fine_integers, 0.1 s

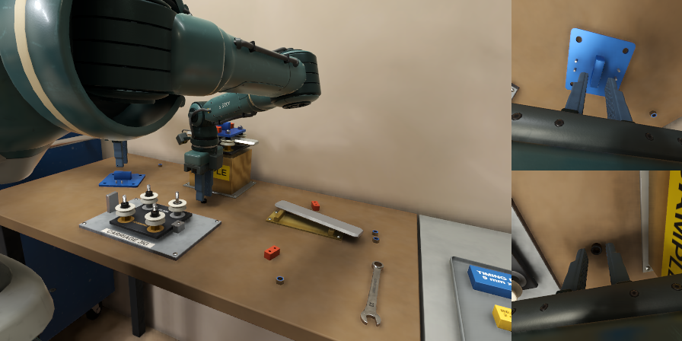R 473 -46 25, 0 0 -100, 100 0 0, 26. L 477 239 62, 0 0 -100, 88 47 0, 26. Base. Camera -208 -482 365, 87 38 -32, 41 -91 6
47330,-4558,2464,-22201,-22217,-51,2648,47716,23933,6215,16125,26953,-26,2555,0,0,0

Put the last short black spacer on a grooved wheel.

47239,-4595,1664,-22158,-22256,-35,2648,47704,23915,6233,16126,26954,-26,2555,1,-1,0
